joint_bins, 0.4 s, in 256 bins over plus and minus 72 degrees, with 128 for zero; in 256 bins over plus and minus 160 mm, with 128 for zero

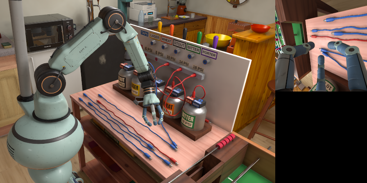R joints 13 41 109 -56 48 -19, 391 -257 142, -23 -59 -77, 52 60 -61, 36, tips 0 -26 147, 23 13 147, -22 13 146. Torso joints 311. Base. Camera -305 -945 844, 57 67 -47, 78 -63 3

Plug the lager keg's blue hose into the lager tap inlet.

127 155 100 117 138 117 65 128 128 128 128 128 128 128 128 128 128 128 128 128
